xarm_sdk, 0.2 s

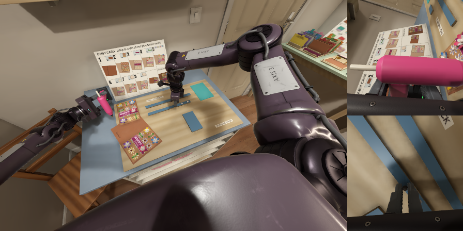R 561 -224 40, 0 0 -100, 87 -49 0, 9. L 660 136 143, 51 -85 -11, -21 0 -98, 48. Base. Head -23 55. Camera 124 -28 598, 53 -22 -82, -38 -92 0
right.set_servo_cartesian([561.1, -224.4, 40.4, -179.9, 0.0, 60.5])
right.set_gripper_position(67)
left.set_servo_cartesian([659.7, 135.5, 143.3, -96.4, -10.3, -148.1])
left.set_gripper_position(368)
base.move(0.0, 0.0, 0.0)
head.move(-22.6, 55.0)

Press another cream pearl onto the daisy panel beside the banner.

right.set_servo_cartesian([538.0, -187.2, 46.0, -180.0, 0.0, 68.1])
right.set_gripper_position(47)
left.set_servo_cartesian([659.2, 135.5, 144.1, -96.3, -10.2, -148.1])
left.set_gripper_position(363)
base.move(0.0, -0.1, 0.0)
